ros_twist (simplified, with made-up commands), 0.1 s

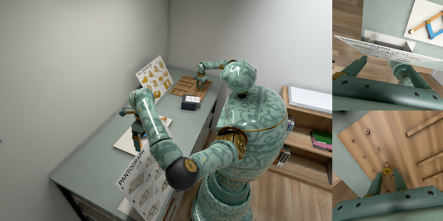R 447 -645 50, 0 0 -100, 96 -26 1, 32. L 417 343 345, 0 0 -100, 0 -100 0, 110. Base. Camera 111 793 937, 33 -71 -63, -90 -43 1

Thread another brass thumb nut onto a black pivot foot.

right_twist: {linear: {x: -0.004, y: -0.001, z: -0.074}, angular: {x: 0.00, y: 0.00, z: 0.00}}
right_gripper: {position: 0.032}
left_twist: {linear: {x: 0.000, y: 0.000, z: 0.000}, angular: {x: 0.00, y: 0.00, z: 0.00}}
left_gripper: {position: 0.110}
cmd_vel: {linear: {x: 0.000, y: 0.000}, angular: {z: 0.00}}
